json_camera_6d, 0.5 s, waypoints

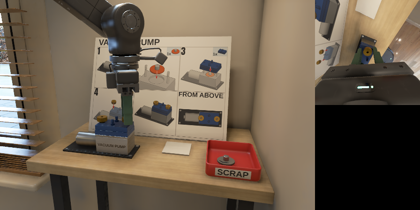R -76 31 582, 0 97 26, 24 25 -94, 32. Camera 273, 0 -97 -26
{"arm": {"position": [-0.076, 0.031, 0.582], "rotation": [0.971, -0.066, 0.231, 0.241, 0.249, -0.938], "gripper": 0.032}}

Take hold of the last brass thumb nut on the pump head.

{"arm": {"position": [-0.075, 0.031, 0.582], "rotation": [0.143, -0.255, 0.956, 0.990, 0.036, -0.139], "gripper": 0.032}}
